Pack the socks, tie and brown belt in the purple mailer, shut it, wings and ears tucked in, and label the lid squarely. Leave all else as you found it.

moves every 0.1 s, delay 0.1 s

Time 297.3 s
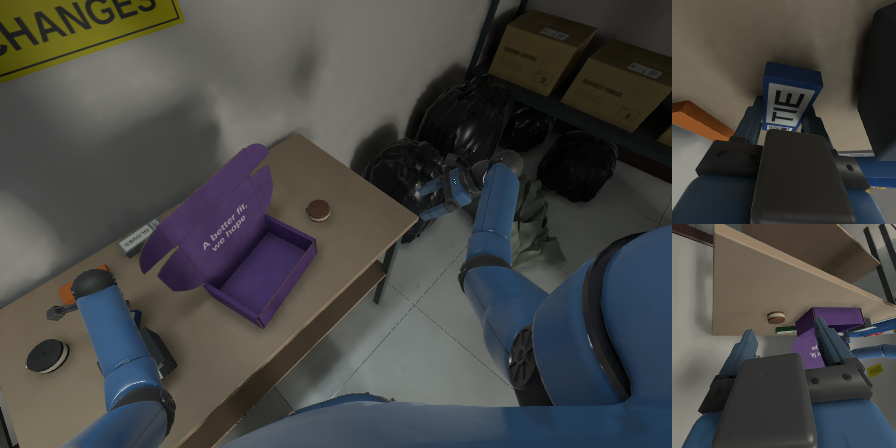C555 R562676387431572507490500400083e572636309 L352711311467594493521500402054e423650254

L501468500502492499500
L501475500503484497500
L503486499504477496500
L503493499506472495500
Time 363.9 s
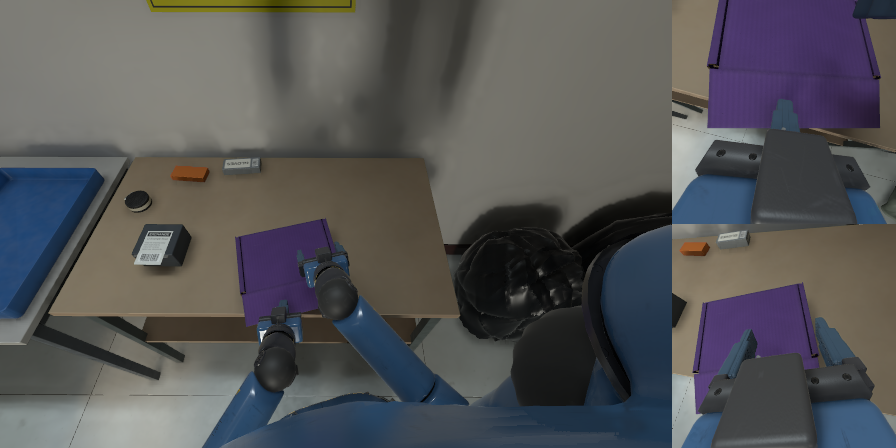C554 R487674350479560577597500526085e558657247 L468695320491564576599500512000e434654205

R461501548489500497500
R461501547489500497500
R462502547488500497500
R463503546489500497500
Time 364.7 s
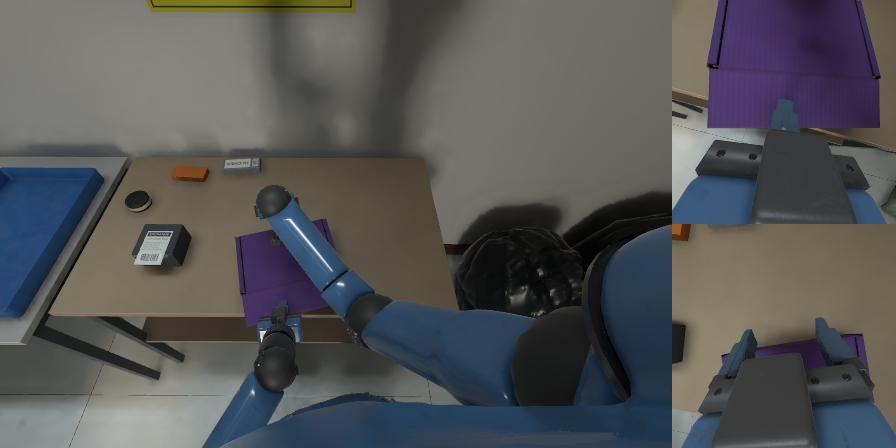C555 R458681387485582556597500526085e519644292 L468695320491564576599500512000e434654205

R499533503
R500529501
R501520497
R502511493
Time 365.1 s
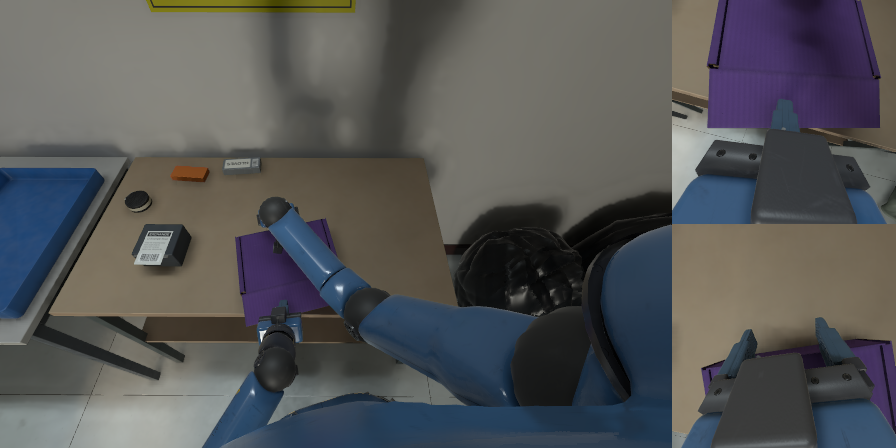C554 R457694389485582555597500526085e517642295 L468695320491564576599500512000e434654205

R502505493
hold
R500501499
hold
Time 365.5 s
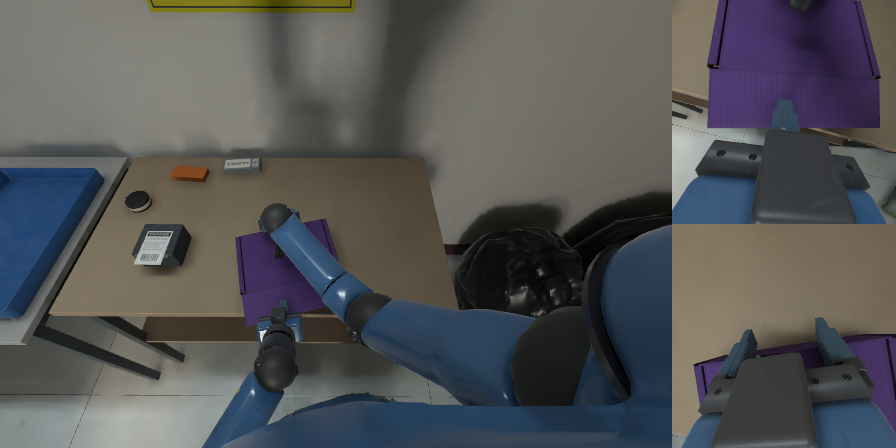C554 R458696387485582556597500526085e518643293 L468695320491564577599500512000e434654205

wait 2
L500504500
L500506500500500500500
L499507501501500500500
L499509502
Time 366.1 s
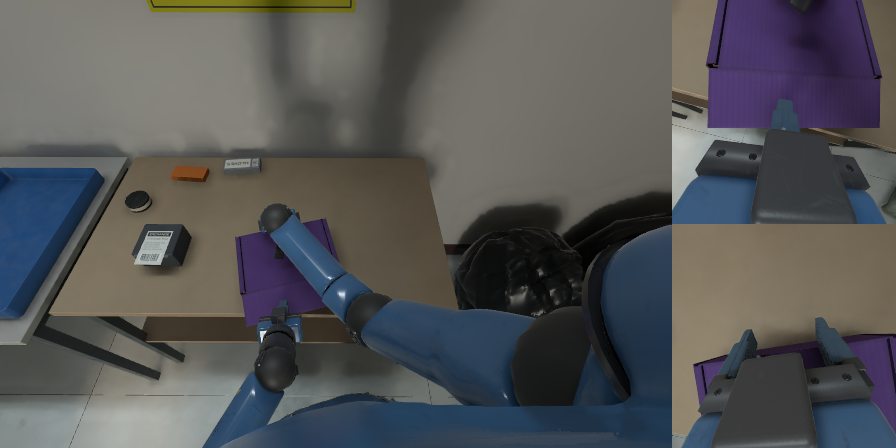C554 R458696387485582556597500526085e518643293 L468696320491563577599500512000e434654205

R500501500 L499510503501499500500
L499511504
R500501501 L498511505501500500500
R500501501 L498512507
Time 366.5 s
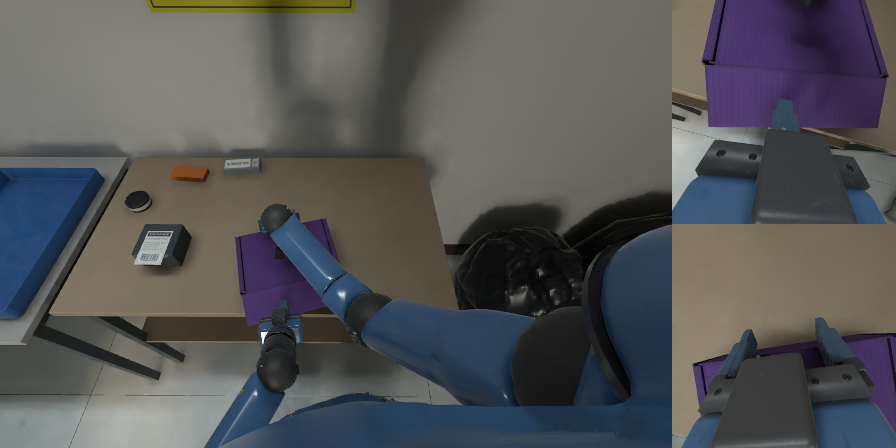C554 R458697387485582556597500526085e518643293 L467699321490562578599500513000e435655206

L497513509501500500500
R500502501 L497513511501500500500
L496511512502500501500
L496509512
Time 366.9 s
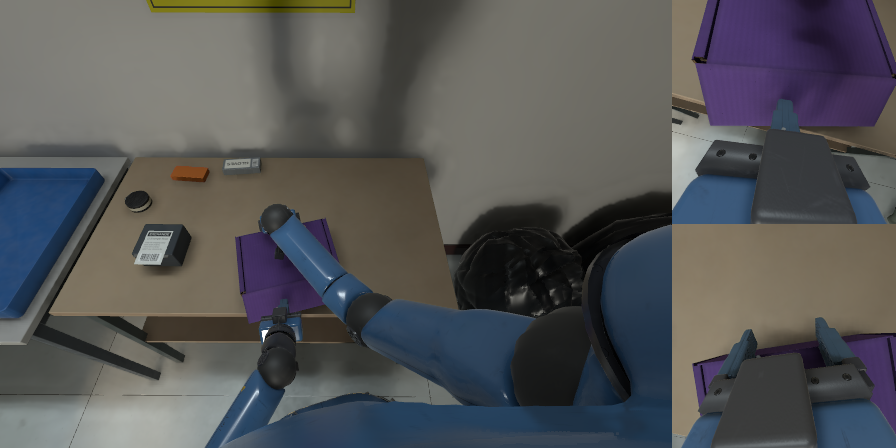C554 R458697387485582556597500526085e518643293 L466703324490560579599500512000e436655207

R500501501 L496508513502500500500
R500502501 L496507514
R500503500 L496507515501499500500
L496506516501499500500
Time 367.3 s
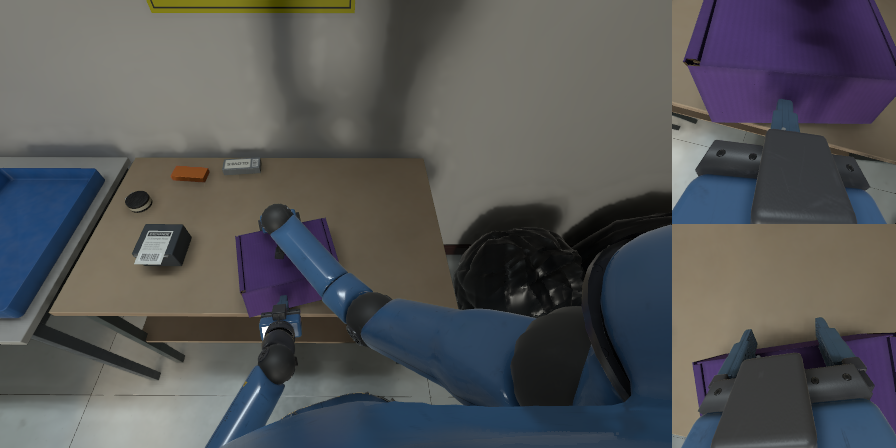C554 R457697387485581556597500526085e518643294 L465705328490558581599500512000e438656210

R500504499 L496505516501500500500
L496502516502500500500
L496501515
R500505497 L497499515502500500500
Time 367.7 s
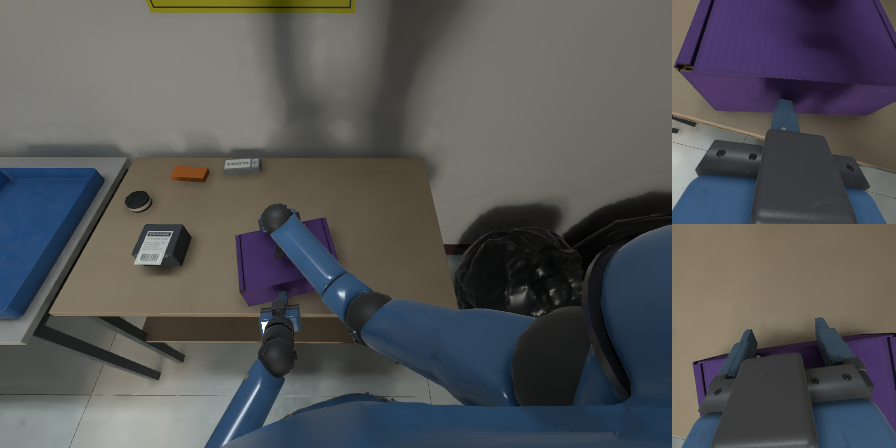C554 R457697388485581556597500526085e518643294 L464707332490556582599500512000e440656212

L498498514
L498497514
L498496513
hold
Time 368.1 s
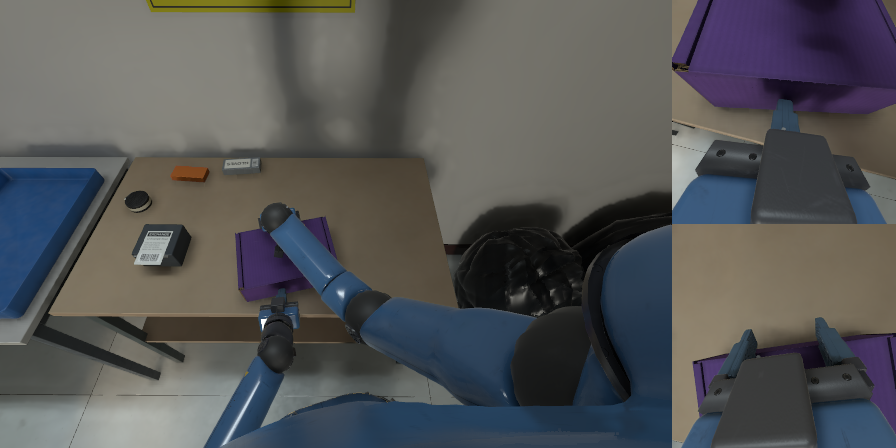C554 R457696389485581557597500524085e517643294 L463708333490556582599500512000e441657213

R501505491497498499500
hold
hold
R500497493 L502496502
R500488495 L504495492502500500526
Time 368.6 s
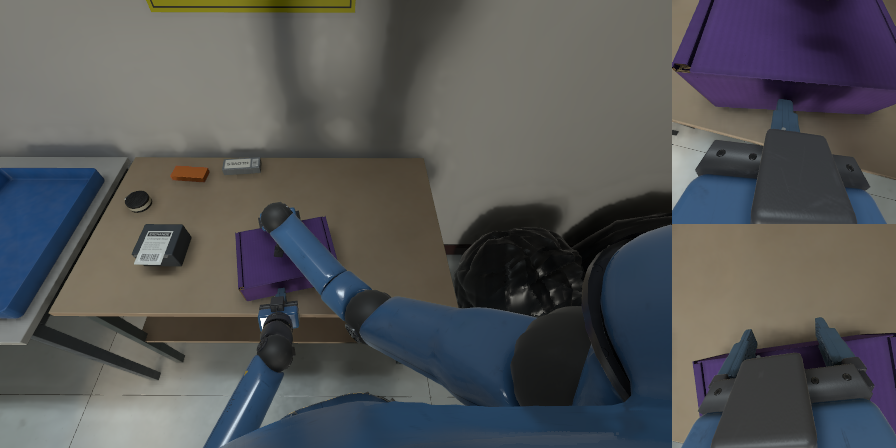C554 R457696389485581557597500524085e517643294 L463708334490556582599500512000e441657213

R500479499499497499500 L502496480501499499500
R501473503500495500460 L498494472501498497500
R506478500501489501460 L483489475502497491500
R510486496502484502460 L467485483502495485500
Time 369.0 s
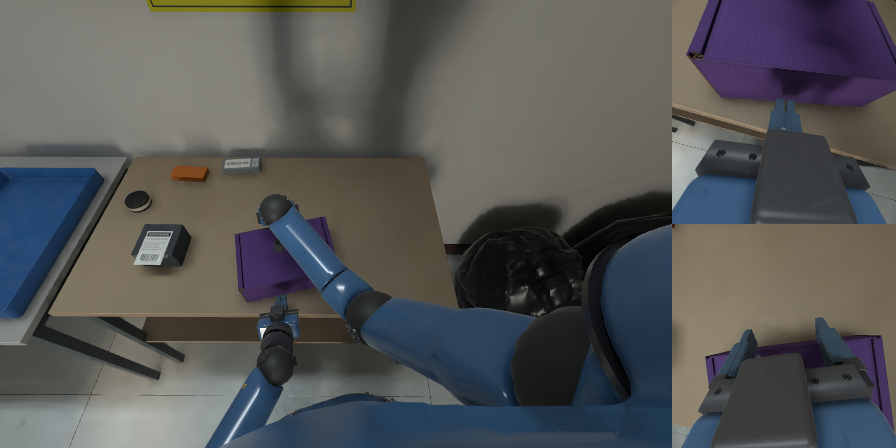C555 R458688388484582555596500528085e518643294 L464705326490555583599498514010e437655206

R511494495502484502500 L462484489502494483500
R510498495502486502460 L465484493502494485500
R509499495501487502460 L466485494502494486500
R508499495501487502460 L466488496502494485500
